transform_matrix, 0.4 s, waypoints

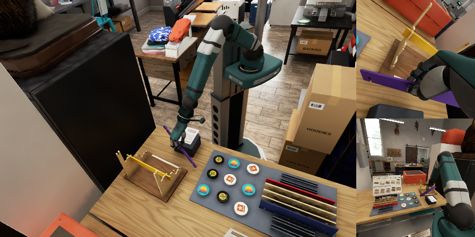R 190 -593 1006, 2 1 -100, 16 -99 0, 2, tips 15 39 124, 24 56 125, 6 55 124. Base. Camera 831 -872 1845, -67 31 -68, 52 84 -13
matrix: 0.986 0.163 0.019 0.190 0.163 -0.987 0.006 -0.593 0.020 -0.003 -1.000 1.006; gripper: 0.002; thumb: 0.015 0.039 0.124; index: 0.024 0.056 0.125; middle: 0.006 0.055 0.124
base: 0.000 0.000 0.000

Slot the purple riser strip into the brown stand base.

matrix: 0.986 0.164 0.021 0.182 0.165 -0.986 -0.001 -0.601 0.020 0.005 -1.000 0.984; gripper: 0.000; thumb: 0.015 0.043 0.123; index: 0.023 0.053 0.124; middle: 0.006 0.052 0.122
